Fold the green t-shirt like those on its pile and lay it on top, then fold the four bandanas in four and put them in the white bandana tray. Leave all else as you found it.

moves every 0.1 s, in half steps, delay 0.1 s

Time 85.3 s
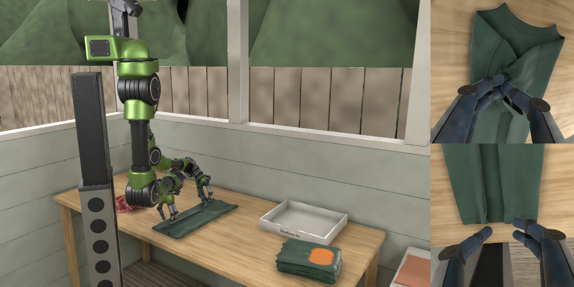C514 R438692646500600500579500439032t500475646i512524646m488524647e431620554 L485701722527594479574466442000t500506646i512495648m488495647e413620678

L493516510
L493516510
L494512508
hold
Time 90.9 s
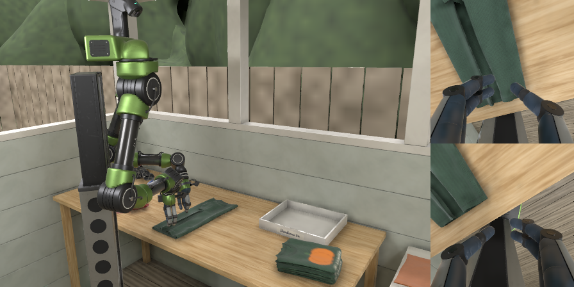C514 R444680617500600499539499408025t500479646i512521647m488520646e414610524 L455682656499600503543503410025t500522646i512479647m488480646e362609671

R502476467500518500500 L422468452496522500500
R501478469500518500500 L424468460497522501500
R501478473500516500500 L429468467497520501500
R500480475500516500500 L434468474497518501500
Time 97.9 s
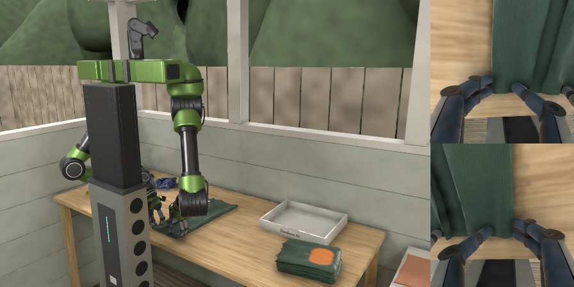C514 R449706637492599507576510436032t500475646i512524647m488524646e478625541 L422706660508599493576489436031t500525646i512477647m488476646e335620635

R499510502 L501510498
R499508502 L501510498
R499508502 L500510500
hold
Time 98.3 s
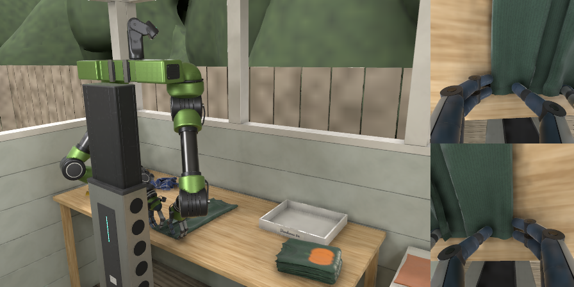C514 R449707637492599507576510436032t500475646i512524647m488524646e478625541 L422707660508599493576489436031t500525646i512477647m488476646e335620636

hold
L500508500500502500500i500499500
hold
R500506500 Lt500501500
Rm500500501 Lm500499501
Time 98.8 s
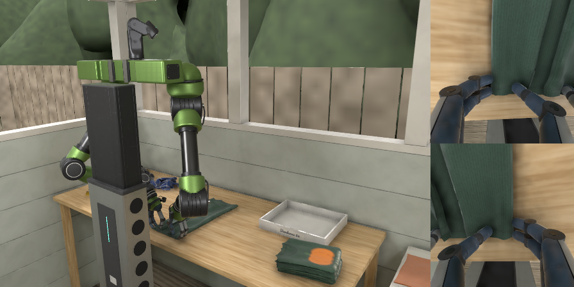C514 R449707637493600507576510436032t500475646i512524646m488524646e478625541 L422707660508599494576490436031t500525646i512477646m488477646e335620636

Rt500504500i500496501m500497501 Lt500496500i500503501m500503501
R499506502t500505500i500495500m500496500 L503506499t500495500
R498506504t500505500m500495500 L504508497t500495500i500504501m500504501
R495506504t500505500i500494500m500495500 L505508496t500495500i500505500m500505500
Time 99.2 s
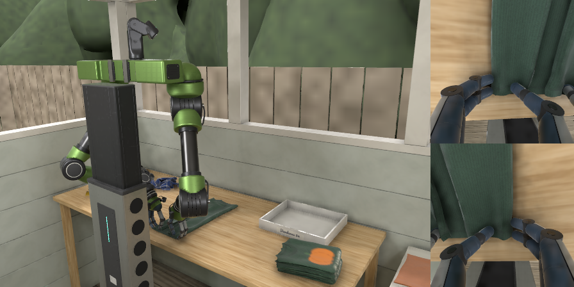C514 R449707637493600507576510436026t500478646i512521647m488522647e478625541 L422707660508600494576490436026t500521646i512478647m488478647e335620636

Rt500505500i500495500m500495500 L505506496t500495500i500505500m500505500
R495504504t500505500i500495500m500495500 L505506496t500495500i500505500m500505500
R495506504t500506500i500495500m500495500 L505506496t500494500i500505500m500505500
R495506504t500506500i500495500m500495500 L505506496t500494500i500505500m500505500
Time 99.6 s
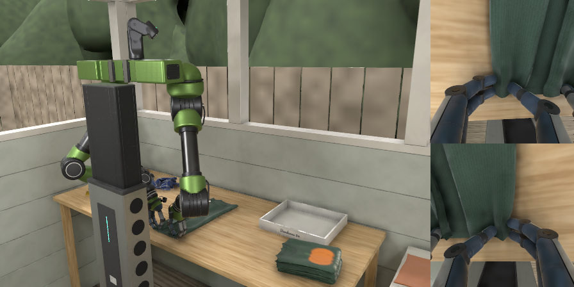C514 R449707637492599507576510436016t500483646i512516647m488516647e478626542 L423707659508599494576490436017t500517646i512483647m488483646e334621639

R496506503t500506500i500495500m500495500 L505506496t500494500i500505500m500505500
R496506503t500501500i500494500m500495500 L504508497t500498499i500505500m500505500
R496508503i500494500m500495500 L504508497i500505500m500505500
R496508503i500494500m500495500 L504508497i500506500m500505500
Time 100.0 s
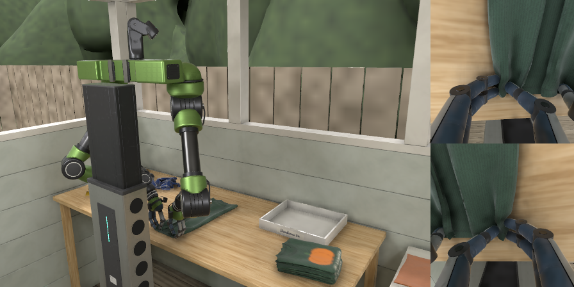C514 R448707638492599507576511436008t500486646i512511647m488511647e479626543 L424707659508599493576489436008t500513646i512488647m488488647e333621641

R496506503i500493499m500494500 L504506497i500505500m500505500
R496506503i500493499m500494500 Li500506500m500505500
Ri500493499m500493499 Lt500501501i500506500m500506500
Ri500494499m500493499 Li500506500m500506500
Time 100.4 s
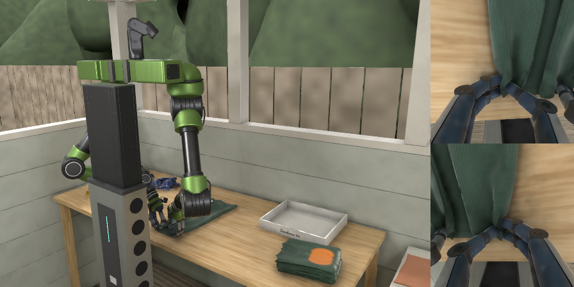C514 R447707638492599507576510436003t500486646i512505648m488506648e480627543 L424707658508599493576490436003t500514645i512493647m488493647e333621643

Rt500506498i500494497m500494497 Li500507499m500506499
R500508500t500515494i500488494m500488494 L500508500t500495498i500505498m500505498
Rt500523488i500482490m500483490 Lt500485494i500512494m500511494
Rt500523488i500482490m500483491 Lt500477489i500517491m500517491
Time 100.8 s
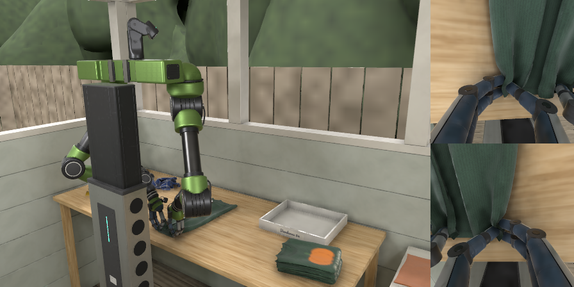C514 R447707639492599507576511436000t500488645i512503647m488503646e480627544 L424708658508599493576489436001t500514646i512496647m488496647e333621643

Lt500476488i500519490m500519490
Lt500476488
hold
R500502500 L499504502
R501490498497500501500 L499492502499500502500
R503476499 L499476502498500504500
R504464502496502503500 L501464503
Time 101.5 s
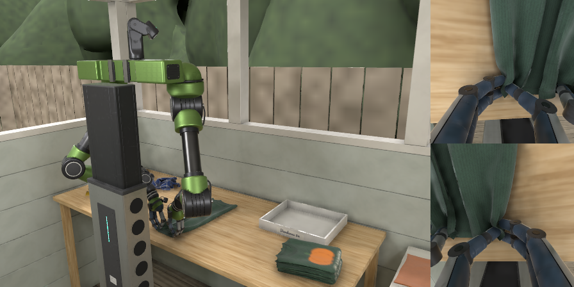C514 R447707638492599506576510436000t500489644i512503647m488502646e480627544 L424707658508599493576489436000t500512645i512497647m488496647e333621642

R504458505 L503458504498500504500
R505456507496502503500 L505456507
R506454510 L509454509498500504500
R511452513496500503500 L510452512496500503500
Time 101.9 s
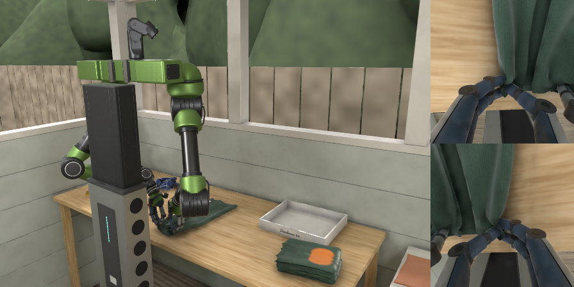C514 R448700639491599505575510435000t500489644i512503647m488502646e479626542 L425700659507599492576490436000t500512645i512497647m488497647e333621641

R512450515 L514450516496500503500
R517446518496500503500 L517448520496500503500
R520444522496500503500 L520446522
R524442527496500503500 L524442527496500503500
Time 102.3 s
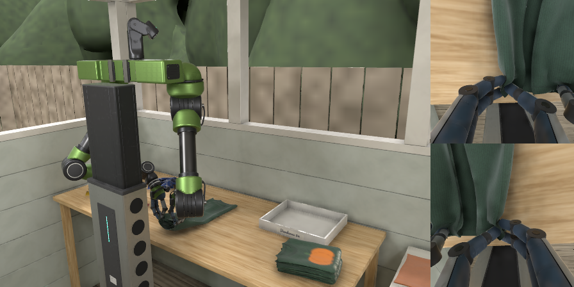C514 R450692641490599504575510435000t500489644i512503647m488502646e474627543 L427692661505599490576490436000t500512645i512497647m488497647e335621638

R528442533496500503500 L529440531495500504500
R534440538496500503500 L536438539
R540440544495500504500 L539440546495502504500
R545438551494500503500 L546440554495502504500
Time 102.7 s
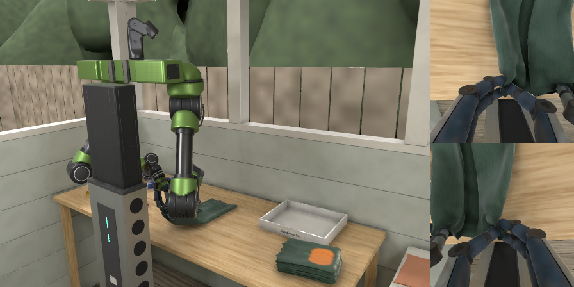C514 R454683646488599502575510435000t500489644i512503647m488502646e468629547 L431683666504599489576490436000t500512645i512497647m488497647e342625637

R551440557494500503500 L551440558
R558442565494500503500 L558442565495500504500
R565446570 L562444571495500504500
R570450578495500504500 L570450578494500506500
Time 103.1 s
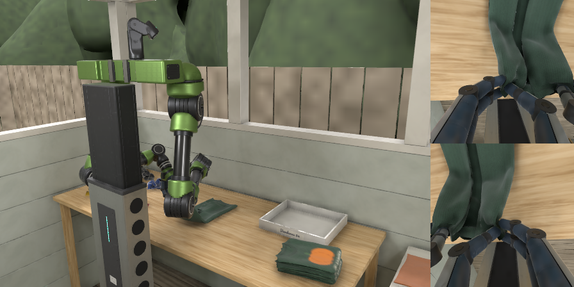C514 R462673655486599499575510435000t500489644i512503647m488502646e463635560 L439673675502599486576490436000t500512645i512497647m488497647e355633641

R574454582494502503500 L573454584
R578462587494502503500 L578462589495500504500
R583468591494500503500 L580468592495500504500
R585476592494500503500 L584478594495500504500
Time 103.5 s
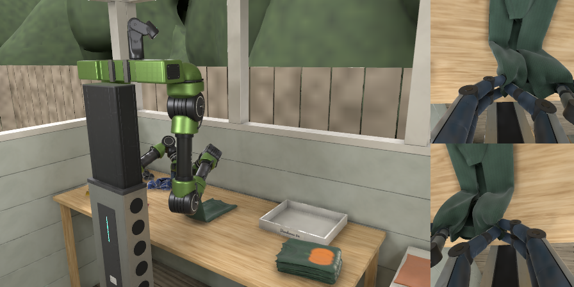C514 R475666669483598496574510434000t500490644i512503647m488502646e467641584 L452666689499599483577490436000t500512645i512497647m488497647e377641657

R585484595495500504500 L585484595495500504500
R584494594495500504500 L584494594495502504500
R584502594496500503500 L582502593495500504500
R581510590496500503500 L579512590495500504500
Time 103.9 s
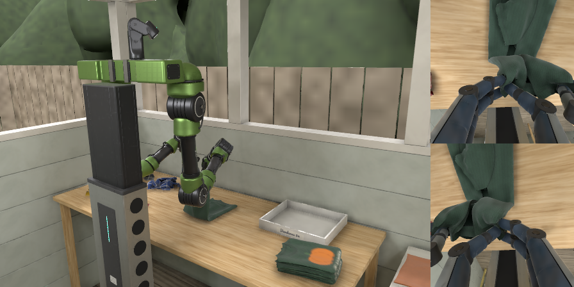C514 R488664684481598493574510434000t500490644i512503647m488502646e476641604 L465664704496598480577490436000t500512645i512497647m488497647e394641671

R577518586496502503500 L578518587495500504500
R572526581496502503500 L574526582
R569532575496502503500 L568532577496500503500
R563536569496500503500 L562538571496500503500
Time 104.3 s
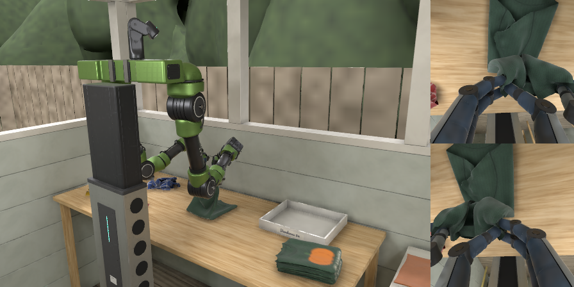C514 R499667697479597491573510433000t500490644i512503647m488502646e484637618 L477667717494597478577490437000t500512645i512497647m488497647e406638683

R558540562496500503500 L556540566496500503500
R551544557496500503500 L551544558
R545546551 L545546551499500502500
R539548546497500501500 L539548546499500502500
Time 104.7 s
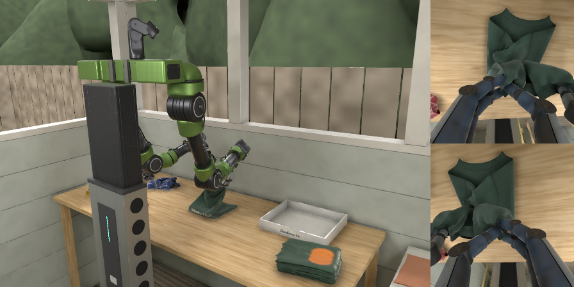C514 R507673706477597488573509433000t500490644i512503647m488502646e489634626 L484673726492597475577490437000t500512645i512497647m488497647e413634690

R536548539499500502500 L536546539496500503500
R530546534498500504500 L530546534
R527546530 L525546529497500501500
R523544526497500501500 L523546526499500502500
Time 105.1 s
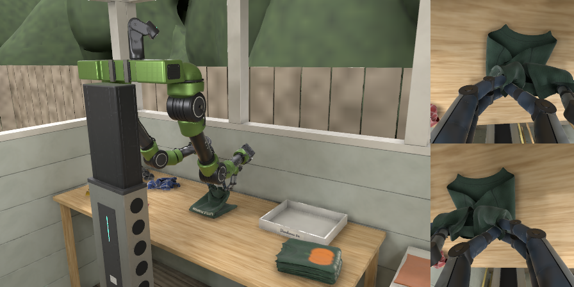C514 R513680712475596487573510433000t500490644i512503647m488502646e494629633 L490680732490596474577490437000t500512645i512497647m488497647e419630697

R518544521497500501500 L518544521
R516544517 L515544519499500502500
R515544515499500502500 L514542516
R513542514499502502500 L511542513497502501500
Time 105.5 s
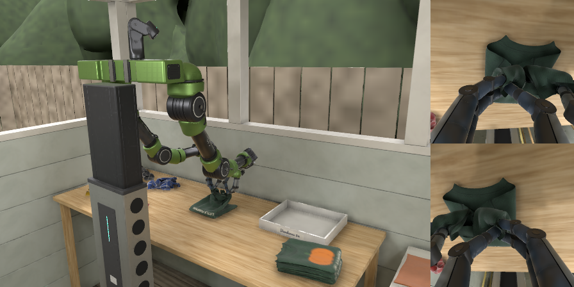C514 R516688716474595485573509432000t500490644i512503647m488502646e499624640 L493688736489596472577491437000t500512645i512497647m488497647e425625703

R509538509 L510538512
R505528507 L505528507
R501516503500500500500 L503516504500500500500
hold
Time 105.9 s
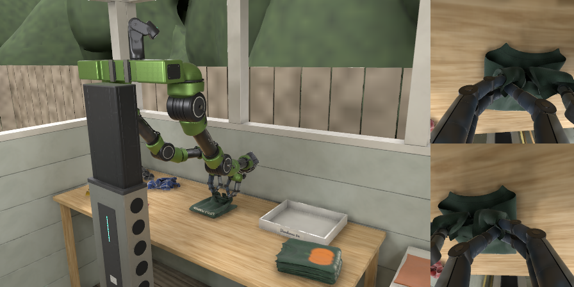C514 R518693718473595485573510432000t500490644i512503647m488502646e501622643 L495693738488595472577490437000t500512645i512497647m488497647e428622706

R498502499
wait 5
R496500498
L498500499
hold
hold
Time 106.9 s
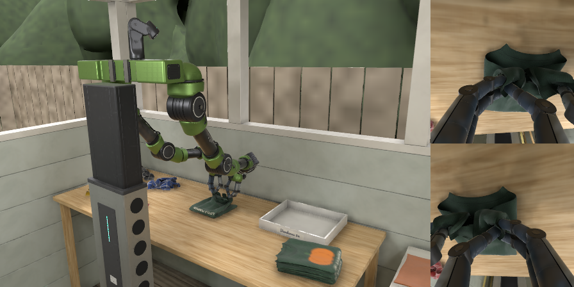C514 R517693718473595485573510432000t500490644i512503647m488502646e501622643 L495693738488595472577490437000t500512645i512497647m488497647e428622706

R491482491499500502500 L490484490499500502500
R484466483 L483466482
R476454476496500503500 L476454473496500503500
R471450469496500503500 L471450469496500503500
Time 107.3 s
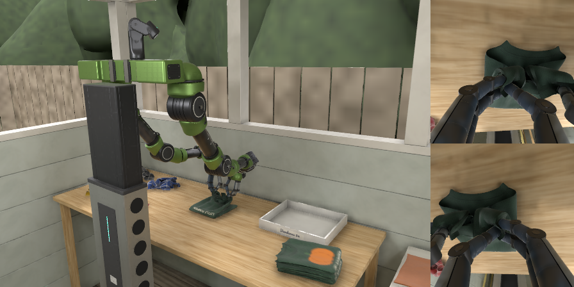C514 R516689716472595484573510432000t500490644i512503647m488502646e499624640 L493689736488595471577491437000t500511645i512497647m488497647e425624703

R469452468495500504500 L470452466495500504500
R469456465 L469456465495500504500
R469458465495500504500 L470458463
R466462462 L468462463496500503500
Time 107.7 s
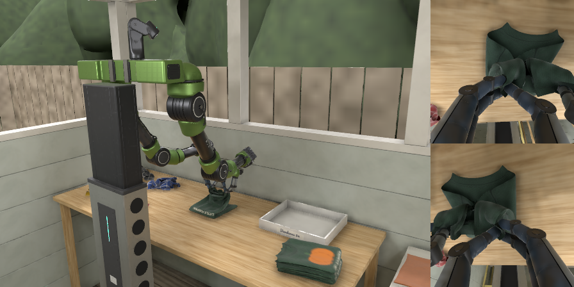C514 R511682711471594483572510432000t500490644i512503647m488502646e496628635 L489682731486594469577491437000t500511645i512497647m488497647e421628699

R462464460496500503500 L463464458496500503500
R460466456 L460466456
R457470452 L459470453
R461474454497500501500 L459474453
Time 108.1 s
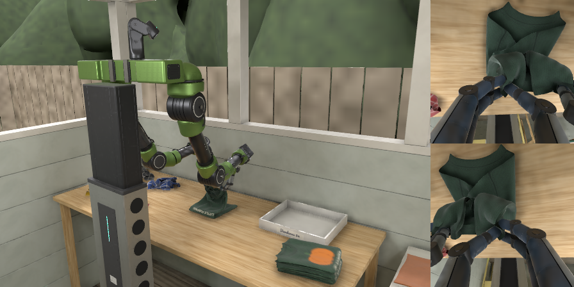C514 R506677705470594482572510431000t500490644i512503647m488502646e493631630 L484677725485594468577491437000t500511645i512497647m488497647e417631695

R472486467495500504500 L470486466496500503500
R487500486494500506500 L485498485493500505500
R505520507491500509500 L505518507491500509500
R521536525491500509500 L521536525488500510500
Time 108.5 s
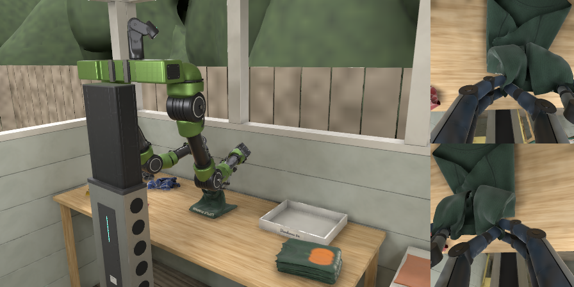C514 R502675701468593480572510431000t500490644i512503647m488502646e489634626 L480675720484593467577491437000t500511645i512497647m488497647e413634690

R530550534488500510500 L530550534488500510500
R532556537488500510500 L532556537488500510500
R530558534489500508500 L530558534491500509500
R525558529491500509500 L523558528491500509500
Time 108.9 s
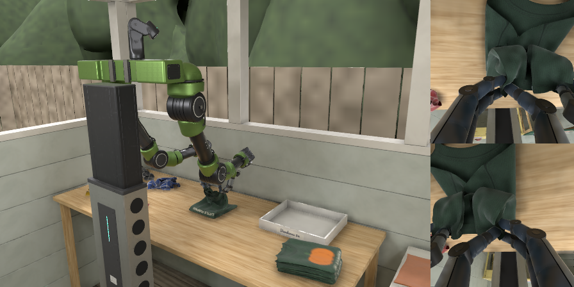C514 R507683706463589473572509431000t500490644i512503647m488502646e496628636 L485683726478589460578491438000t500511645i512497647m488497647e422628699

R519558524492500507500 L519558524492500507500
R516558517492500507500 L515560519492500507500
R512560515492500507500 L514560516492500507500
R511558513493500505500 L511558513494500508500
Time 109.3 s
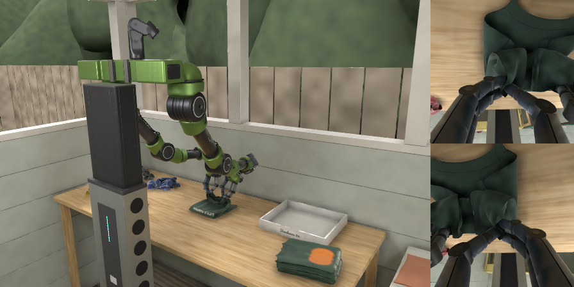C514 R510691710459586469571509430000t500490644i512503647m488502646e501622643 L487691729475586456578491438000t500511645i512497647m488497646e427622705

R507544508495500504500 L505544507495500504500
hold
hold
R497504496
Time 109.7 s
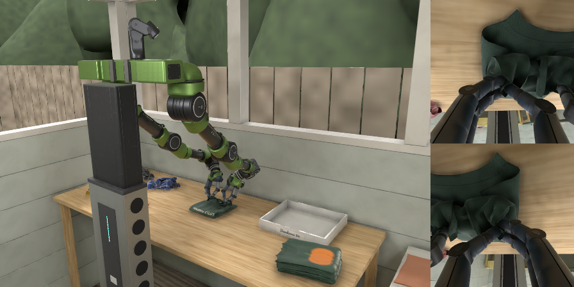C514 R511698711457584467571509430000t500490644i512503647m488502646e508610653 L489697731472584453578492439000t500511645i512497647m488498646e436611714

L496502498
hold
hold
hold
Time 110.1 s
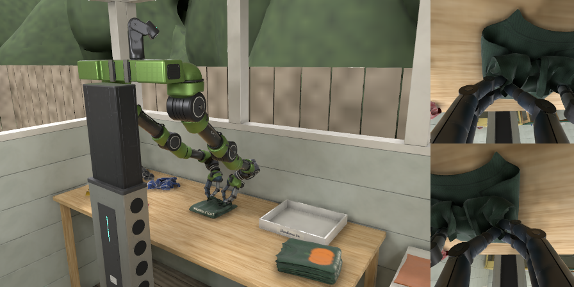C514 R511698711457584467571509430000t500490644i512503647m488502646e508610653 L489698731473584453578492439000t500511645i512497647m488498646e436611714

hold
R495484497504500497500 L497486496504500497500
R494468494507500495500 L494470494507500495500
R490452490510500490500 L490452488512500490500
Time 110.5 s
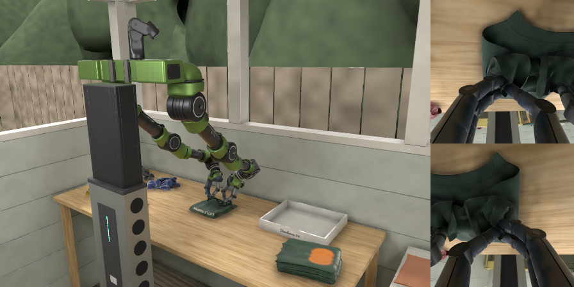C514 R511696711458585468571509430000t500490644i512503647m488502646e506614650 L489696731473585455578492439000t500511645i512497647m488498646e433615711

R484440483513500489500 L484438483513500489500
R478430477515500485500 L480428478515500485500
R474424473517500484500 L476422473517500484500
R469416465520500483500 L469416465519500481500
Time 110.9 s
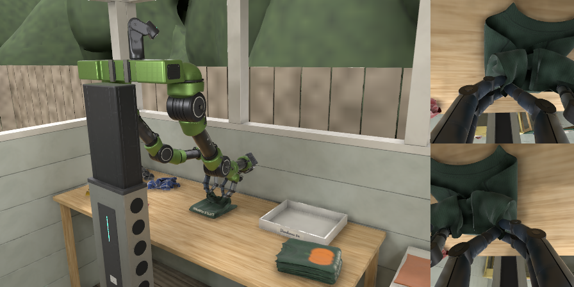C514 R509688709463589474572509431000t500490644i512503647m488502646e499624640 L487688729479589461578491438000t500511645i512497647m488498646e425624703

R462410457521500482500 L462410457522500480500
R452408445523500478500 L450408444522502480500
R442408435523500478500 L443408436525502479500
R436416428525500479500 L436418428525500479500
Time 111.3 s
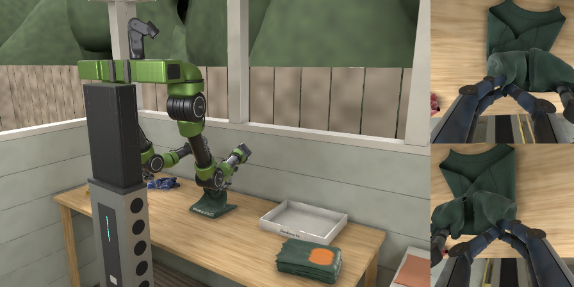C514 R504674703473595485573510432000t500490644i512503647m488502646e490633627 L482674723489595472577490437000t500511645i512497647m488498646e414633692

R434428424524500481500 L433428426522500480500
R435442427521500482500 L435442427519500481500
R436454428517500484500 L437454431517500484500
R442466435514500487500 L442466435514500487500
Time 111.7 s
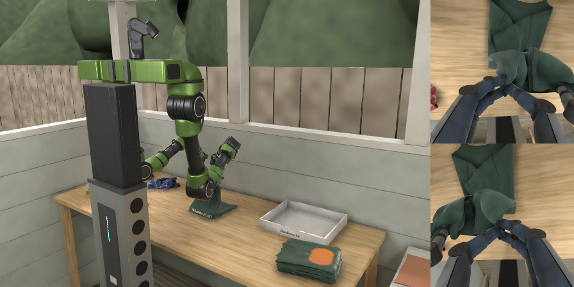C514 R494663692484599497574510433000t500490644i512503647m488502646e480639612 L472663712500599484576490436000t500511645i512497647m488498646e401639679

R446474440513500489500 L446474440512500490500
R450482444510500490500 L450482444509500491500
R456488450509500491500 L456488450509500491500
R468492463 L468492463
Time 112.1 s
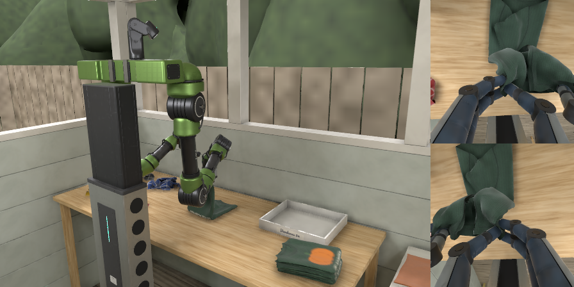C514 R486659683491599504574510434000t500490644i512503647m488502646e473641599 L464659703505599491575490435000t500511645i512497647m488498646e390641668

R480496478 L480496478
hold
hold
hold
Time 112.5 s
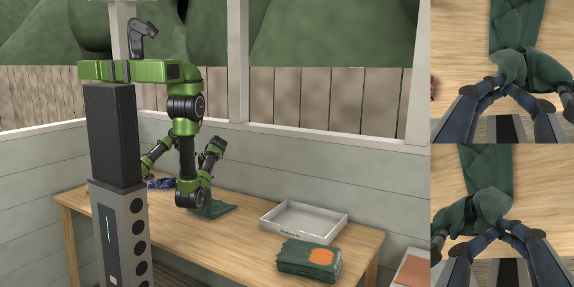C514 R483658679492600506574510434000t500490644i512503647m488502646e471641593 L461658699508599493575490435000t500511645i512497647m488498646e385641663

hold
hold
hold
hold
R510506512498500504500 L510506512498500504500
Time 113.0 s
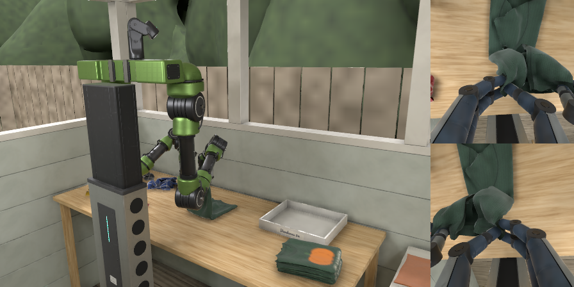C514 R483658679492600506574510434000t500490644i512503647m488502646e471641593 L461658699507599493575490435000t500511645i512497647m488498646e385641663

R520510522495500504500 L518510521495500504500
R530516534492500507500 L528516533492500507500
R536520539489500508500 L536520539489500508500
R540526544487500511500 L539526546487500511500
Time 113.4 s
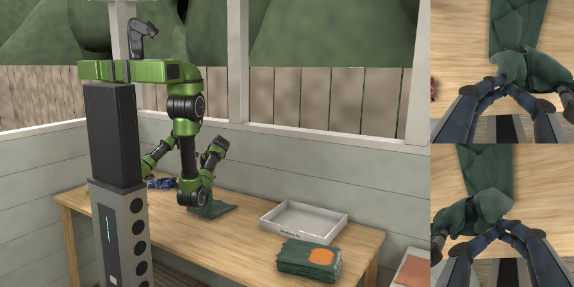C514 R487660683489599502574510434000t500490644i512503647m488502646e473641599 L464660703504599489575490435000t500511645i512497647m488498646e390641668

R543530548486500513500 L544530548486500513500
R547536552485500515500 L546536554485500515500
R551542558484500514500 L550542556484500514500
R553548562483500516500 L552550559482500517500
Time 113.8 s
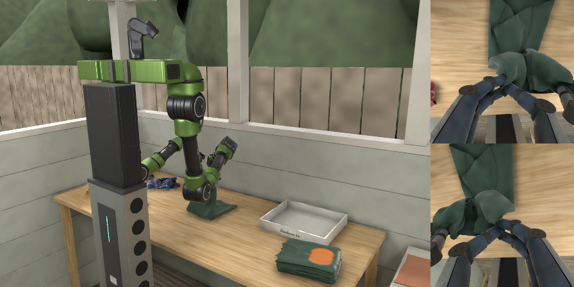C514 R492664690482598496574510433000t500490644i512503647m488502646e478640607 L470664710498598482576490436000t500511645i512497647m488498646e397640675

R555556563479500518500 L553556562479500518500
R556564561478500520500 L555564563478500520500
R552570559477500522500 L552570559476500519500
R549574553478500520500 L548574555478500520500
